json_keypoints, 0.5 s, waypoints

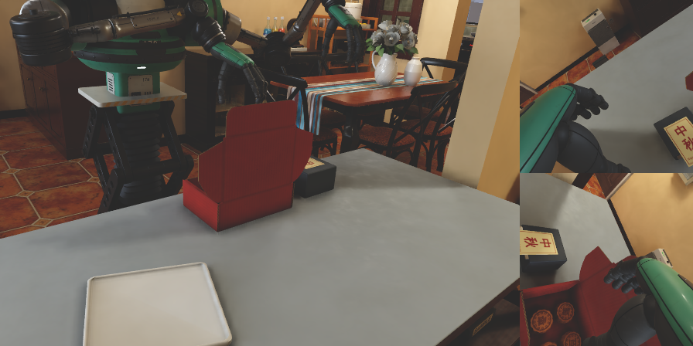R 429 81 275, 12 -2 -99, 72 69 7, 79, tips 15 0 125, 21 93 125, 4 94 126, -13 94 121, -27 95 107. L 438 410 370, 0 -10 -99, -100 0 0, 83, tips 15 2 125, 21 -96 126, 4 -96 125, -13 -97 122, -28 -98 106. Base. Camera 1246 -536 503, -70 60 -38, 63 78 6
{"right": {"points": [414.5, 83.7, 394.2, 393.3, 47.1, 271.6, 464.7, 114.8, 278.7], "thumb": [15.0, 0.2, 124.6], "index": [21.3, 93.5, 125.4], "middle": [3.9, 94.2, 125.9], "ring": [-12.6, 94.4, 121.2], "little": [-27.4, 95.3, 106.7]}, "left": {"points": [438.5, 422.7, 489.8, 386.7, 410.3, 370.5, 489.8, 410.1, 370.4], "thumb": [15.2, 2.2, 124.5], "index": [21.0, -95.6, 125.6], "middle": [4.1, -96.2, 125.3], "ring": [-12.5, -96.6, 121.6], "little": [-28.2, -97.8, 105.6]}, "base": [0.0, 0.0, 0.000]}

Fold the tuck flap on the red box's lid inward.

{"right": {"points": [454.4, 39.5, 430.9, 441.8, 22.6, 302.6, 530.3, 61.6, 327.7], "thumb": [15.0, -0.4, 124.6], "index": [21.3, 93.9, 125.4], "middle": [3.9, 94.7, 124.9], "ring": [-12.5, 94.9, 121.1], "little": [-27.4, 95.9, 106.5]}, "left": {"points": [481.1, 346.3, 452.1, 449.5, 293.9, 344.4, 510.7, 293.7, 343.9], "thumb": [15.2, -20.1, 124.4], "index": [21.0, -73.6, 125.6], "middle": [4.1, -73.2, 125.3], "ring": [-12.5, -73.5, 121.6], "little": [-27.4, -83.0, 108.9]}, "base": [0.0, 0.1, 0.000]}
